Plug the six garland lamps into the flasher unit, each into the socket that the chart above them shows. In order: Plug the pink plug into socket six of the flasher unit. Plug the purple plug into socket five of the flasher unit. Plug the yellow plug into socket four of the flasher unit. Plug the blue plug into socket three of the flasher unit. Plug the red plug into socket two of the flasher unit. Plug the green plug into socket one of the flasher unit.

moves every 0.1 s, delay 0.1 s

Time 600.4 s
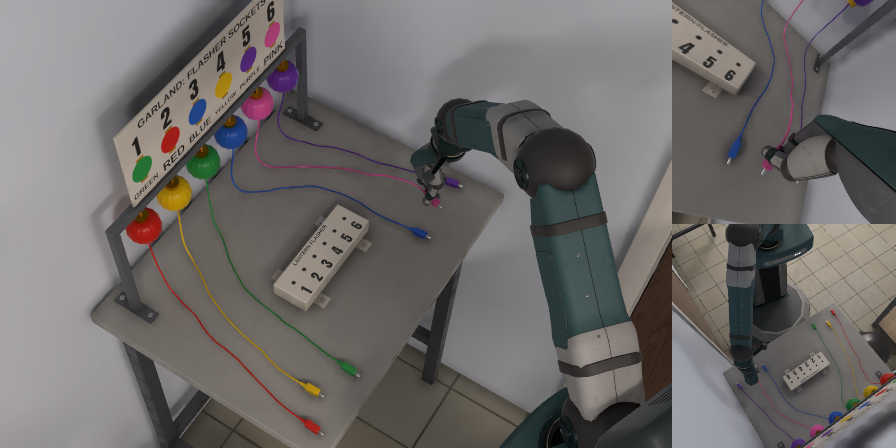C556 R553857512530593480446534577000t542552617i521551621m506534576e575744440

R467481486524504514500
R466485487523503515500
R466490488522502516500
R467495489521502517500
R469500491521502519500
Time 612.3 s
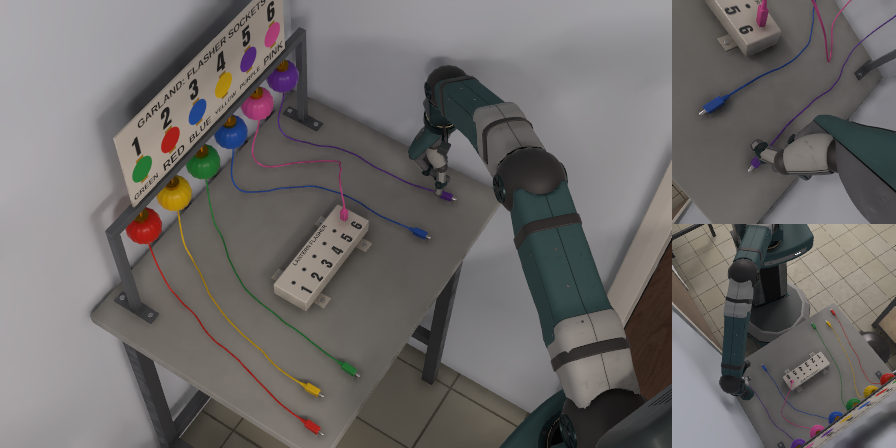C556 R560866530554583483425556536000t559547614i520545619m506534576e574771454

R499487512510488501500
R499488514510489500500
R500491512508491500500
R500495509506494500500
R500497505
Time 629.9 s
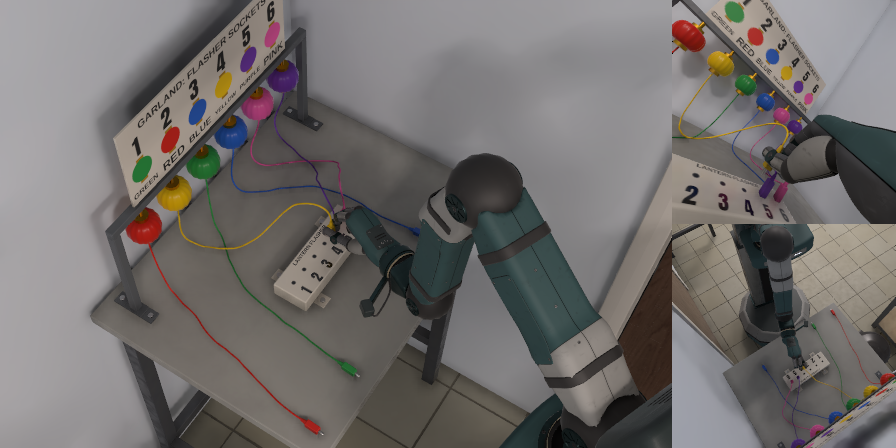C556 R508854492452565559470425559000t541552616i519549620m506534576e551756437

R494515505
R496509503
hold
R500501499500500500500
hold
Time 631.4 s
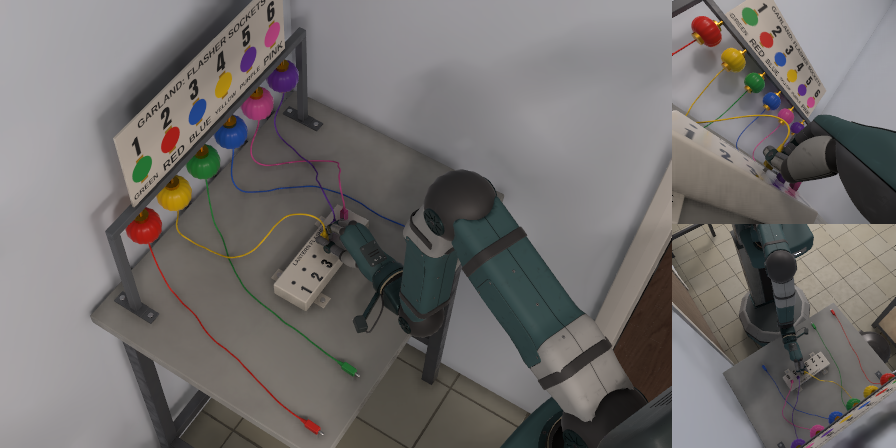C556 R505863493451561563470421553000t540553616i519551621m506534576e547766440

R499513502
R499511502
hold
hold
hold
R500504503t499497502i500499500
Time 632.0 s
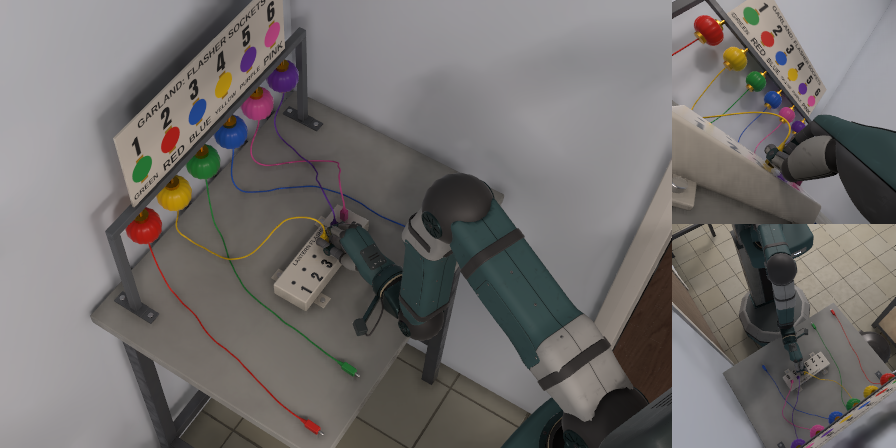C556 R505865493451560563470420553000t540556614i519553622m506534576e547768441

R501501503
R501500503t499499501
Rt497499501
Rt497499501
Rt496499501
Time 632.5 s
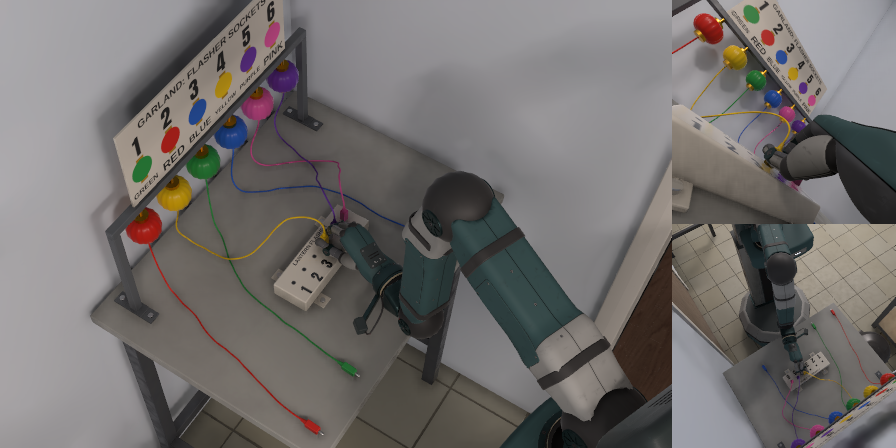C556 R505865493452561563469421553000t543554615i519553622m506534576e547767441

Rt502496502i500501500
Ri500501500
Rt502496501i500500501
Rt503496501i500499500
Rt503496501i500499500
hold
Rt503498500
Rt503500499
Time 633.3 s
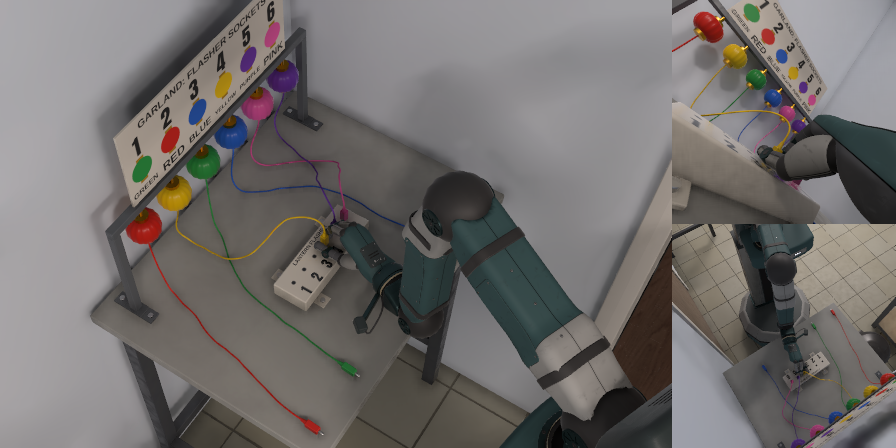C556 R505865494452561563469421553000t548547617i519553622m506534576e547767441

hold
Rt503501499
hold
Rt503501499
Rt503500499
R501500499t512499496
R505499495t512499496
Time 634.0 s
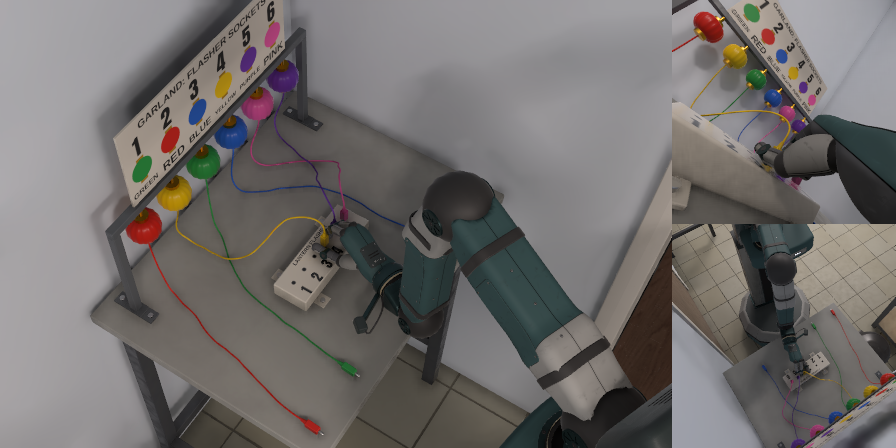C556 R506865494452561563469421553000t554548615i519553622m506534576e547767441

R510498490500500499500t511500495
R513494487497500495500t506500497
R515490487494500490500t501500500
R516486490491500484500t496499503
R516484495489500480500t494499504
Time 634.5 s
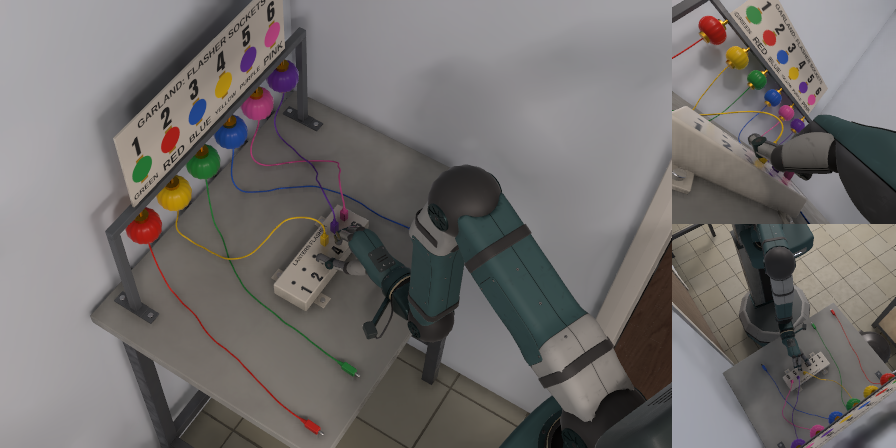C556 R511863489457567561464426556000t567547610i519553622m506534576e549761439

R517483501487500478500t495499503
R520483506486500477500t497500502
R523485511485500477500t498500501
R525487516484500478500
R526490521483500479500
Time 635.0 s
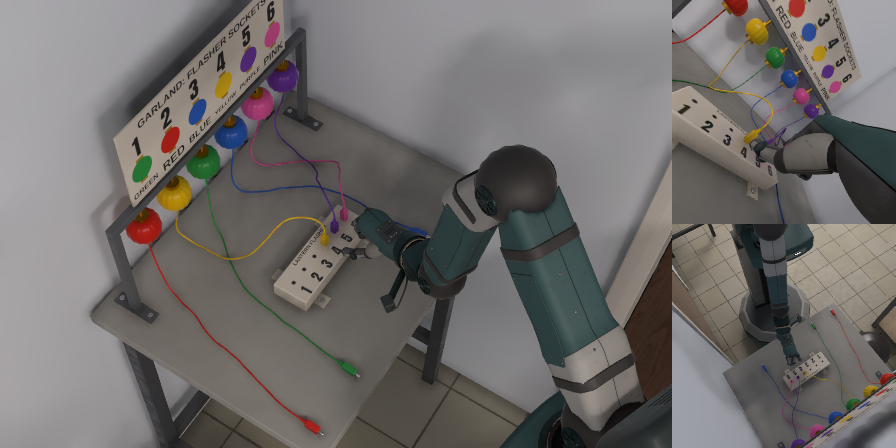C556 R522856489487590543441459569000t560546614i519553622m506534576e562736427

R529494525482499479500
R530498528481498480500
R530502529481498481500
R527507528480496483500
R523511525480495485500
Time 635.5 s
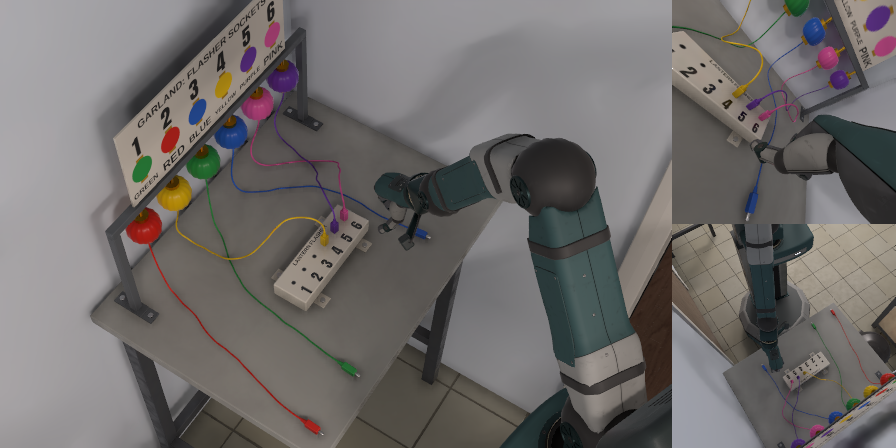C556 R537854501521597513432505573000t560546614i519553622m506534576e570731426

R516512518482495488500
R510511511485494491500
R505509505490495494500
R501507503494497496500
R500503501497498498500
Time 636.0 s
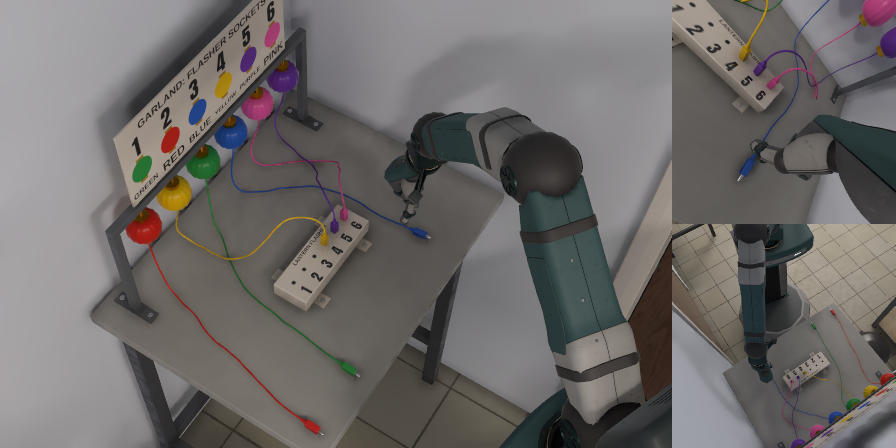C556 R545859508540591488430539560000t560546614i519553622m506534576e570742437

R500501500
hold
hold
Ri502492498
hold
hold
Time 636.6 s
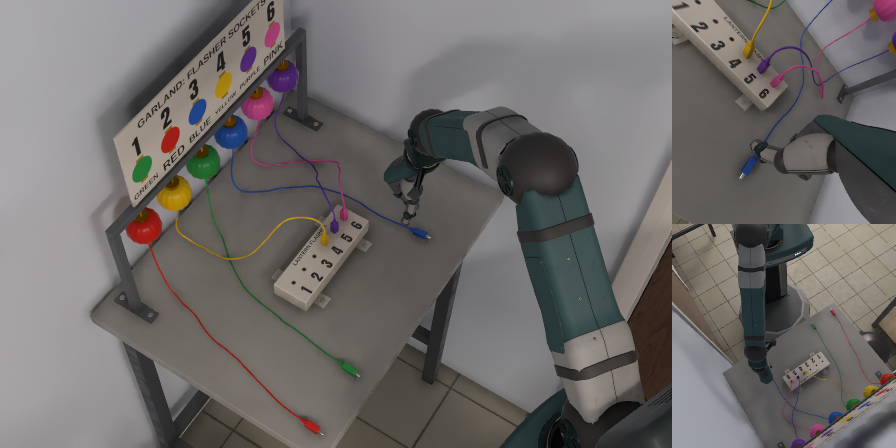C556 R545860508542590487430541558000t560546614i519552622m506534576e569744438

Ri500498499
hold
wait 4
R505508498495501498500
R509516497490502497500
R509522498486502495500
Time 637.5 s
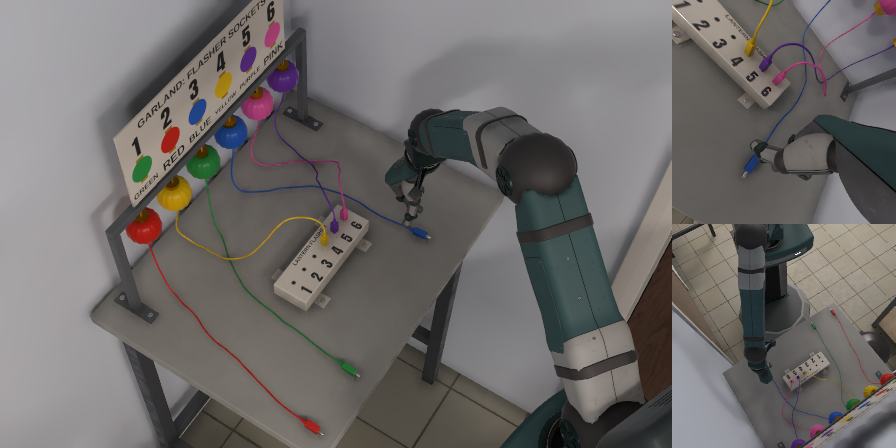C556 R546862508543588482431545557000t560546614i520545620m506534576e569745439

R507523499485501495500
R504521499488501496500
R502517499493501497500
R501511500497500499500
R501507500
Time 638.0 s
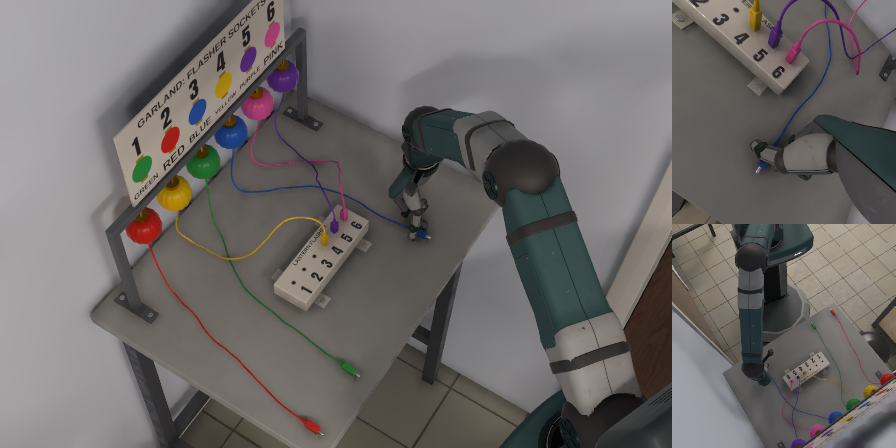C556 R549872506548580464436560548000t560546614i520545620m506534576e568759447

R500504500500500500500
hold
hold
hold
Rt481505504
hold
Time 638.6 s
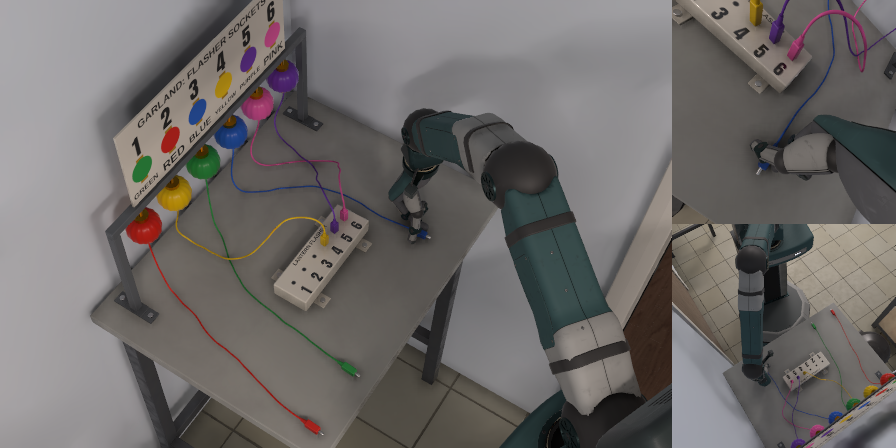C556 R549873506548580464436560547000t559546615i520545620m506534576e568760448

Rt481505503i500502500
Rt481503502i500501500
Rt481500503
Rt480498503i501499500
Rt481499502i501497499
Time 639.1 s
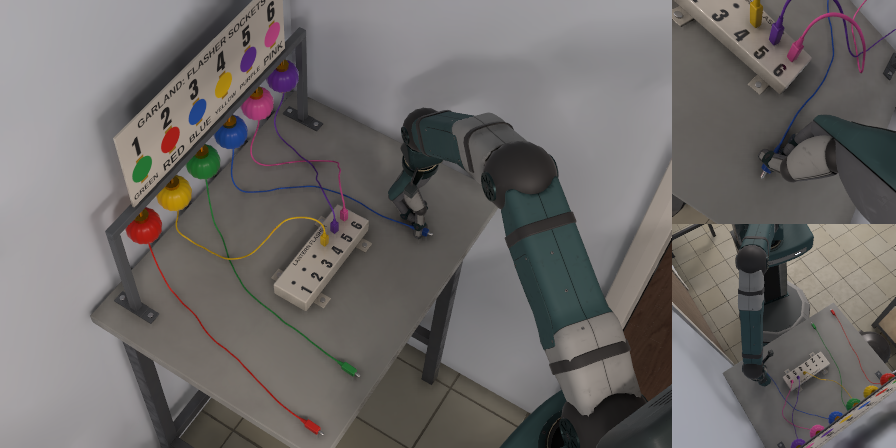C556 R549873506548580464436560547000t542546620i520547620m506534576e567760448

R501502500t481503500i500496498
Rt482509498i500495498
Rt483517493i499494497
hold
hold
